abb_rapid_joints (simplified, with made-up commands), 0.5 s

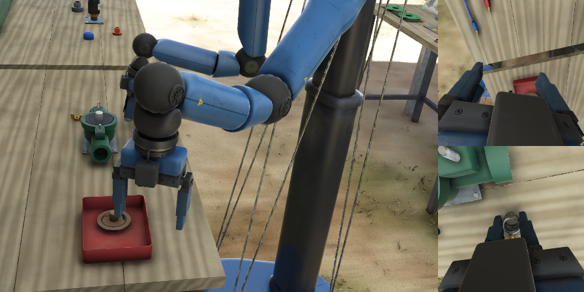R joints 24 -11 112 2 -90 -9, 387 -344 52, 20 -5 -98, -25 -97 0, 29. L joints 24 47 69 0 -114 28, 628 458 269, 3 1 -100, 78 -62 1, 94. Torso joints 803. Camera 910 1146 810, -44 -76 -48, -89 45 9
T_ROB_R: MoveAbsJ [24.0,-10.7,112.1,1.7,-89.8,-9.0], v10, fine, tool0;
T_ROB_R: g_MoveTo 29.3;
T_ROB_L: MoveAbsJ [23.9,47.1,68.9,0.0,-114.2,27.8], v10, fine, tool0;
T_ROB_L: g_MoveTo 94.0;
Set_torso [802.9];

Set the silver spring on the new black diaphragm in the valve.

T_ROB_R: MoveAbsJ [21.6,-9.2,114.1,1.3,-93.3,-6.7], v30, fine, tool0;
T_ROB_R: g_MoveTo 0.0;
T_ROB_L: MoveAbsJ [23.9,47.1,68.7,0.0,-114.2,27.8], v10, fine, tool0;
